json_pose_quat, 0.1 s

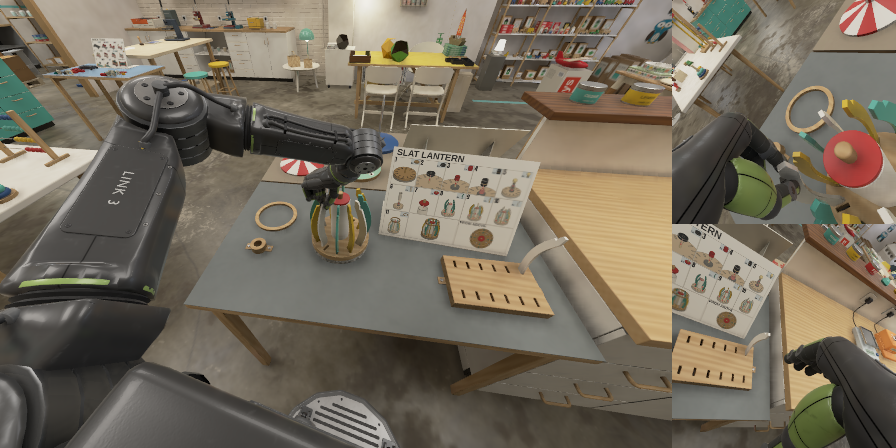R 351 -341 1196, 1 0 -100, 97 -25 1, 96, tips 15 -12 123, 21 106 124, 4 106 125, -13 107 122, -28 104 102. L 527 190 1015, -1 5 -100, -32 -94 -4, 0, tips 15 -37 124, 16 -53 125, 7 -45 63, -10 -43 56, -22 -42 51. Base. Head 17 46. Camera 100 22 1409, 67 21 -72, 30 -96 0
{"right": {"position": [0.351, -0.341, 1.196], "rotation": [0.003, 0.792, 0.611, 0.002], "gripper": 0.096, "thumb": [0.015, -0.012, 0.123], "index": [0.021, 0.106, 0.124], "middle": [0.004, 0.106, 0.125], "ring": [-0.013, 0.107, 0.122], "little": [-0.028, 0.104, 0.102]}, "left": {"position": [0.527, 0.190, 1.015], "rotation": [0.024, -0.986, 0.164, 0.007], "gripper": 0.000, "thumb": [0.015, -0.037, 0.124], "index": [0.016, -0.053, 0.125], "middle": [0.007, -0.045, 0.063], "ring": [-0.010, -0.043, 0.056], "little": [-0.022, -0.042, 0.051]}, "base": [0.000, 0.000, 0.000], "head": [0.300, 0.799]}

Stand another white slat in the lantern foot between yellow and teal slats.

{"right": {"rotation": [0.004, 0.792, 0.611, 0.002]}, "left": {"position": [0.525, 0.186, 1.013], "thumb": [0.017, -0.048, 0.120], "index": [0.018, -0.041, 0.121], "ring": [-0.011, -0.043, 0.056]}, "head": [0.298, 0.799]}
